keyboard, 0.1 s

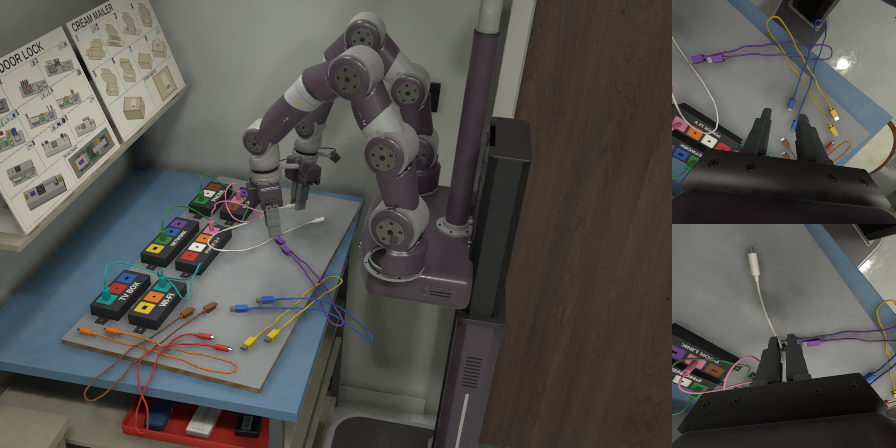R -46 957 1719, -10 99 -7, 60 1 -80, 12. L -94 867 1446, 13 99 2, 23 -1 -97, 36. Base. Camera 1074, 3 51 86, 100 -6 0

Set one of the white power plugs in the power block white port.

R> a3 r3 s16 k2 q2 j3 x4 L> w14 q4 l1
